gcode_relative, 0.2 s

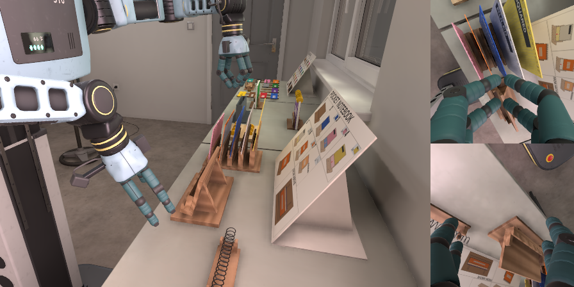R 367 -104 116, 24 28 -93, -75 66 0, 112, tips 19 -66 131, 19 66 131, -19 66 131, -19 -66 131. L 477 295 277, 11 -2 -99, 93 -35 11, 3, tips 19 10 129, 19 -9 129, -19 -9 129, -19 9 129. Base. Camera 603 -532 434, -20 90 -39, 97 23 1

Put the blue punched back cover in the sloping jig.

T2 G91 G1 X3.8 Y10.8 Z-10.2 A-0.6 B-0.4 C8.2 S11.3
T2 M100 (thumb) 0.0 0.2 1.2
